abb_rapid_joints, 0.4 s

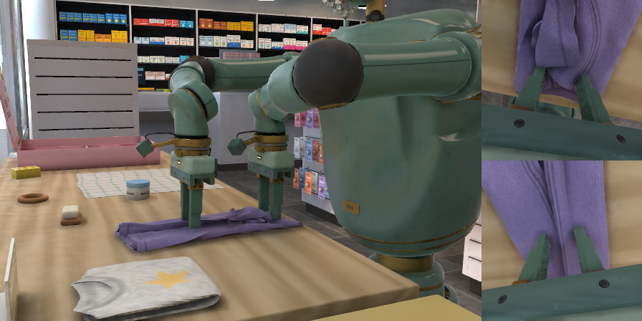R joints 102 10 -101 86 116 -93 102, 517 -1 25, 3 1 -100, 4 -100 0, 32. L joints 101 12 -101 119 111 -97 138, 354 -2 25, 1 0 -100, 1 -100 0, 40. Torso joints 225. Base. Camera 781 823 267, -40 -90 -15, -92 40 1
T_ROB_R: MoveAbsJ [102.4,10.2,-101.5,86.1,115.9,-92.7,101.9], vmax, fine, tool0;
T_ROB_R: g_MoveTo 31.8;
T_ROB_L: MoveAbsJ [101.0,11.5,-101.5,118.9,111.4,-97.0,138.3], vmax, fine, tool0;
T_ROB_L: g_MoveTo 40.4;
Set_torso [224.8];
Set_base [0.0,0.0,0.0];

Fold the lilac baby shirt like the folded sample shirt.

T_ROB_R: MoveAbsJ [101.0,9.9,-101.8,85.2,114.4,-91.8,101.3], vmax, fine, tool0;
T_ROB_L: MoveAbsJ [99.3,11.7,-102.4,118.2,109.0,-96.3,137.5], vmax, fine, tool0;
Set_base [0.0,-0.1,0.0];
